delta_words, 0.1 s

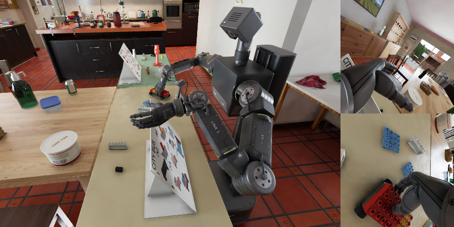R -78 620 1226, -5 85 52, -65 37 -67, 23, tips 0 15 103, 19 51 104, 5 51 104, -8 36 48, -18 35 43. L -104 330 517, -87 23 44, 45 -1 89, 81, tips 13 10 103, 18 -89 104, 3 -89 105, -11 -90 102, -24 -88 86. Base. Camera 1425, 0 55 83, 100 1 0

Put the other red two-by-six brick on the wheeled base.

R right 2 down 17 away 3 tipnear 1 tipright 1 close 15t514536489i499491497m500491496r500500500l500500500 L left 2 away 2 tipaway 0 B500500500
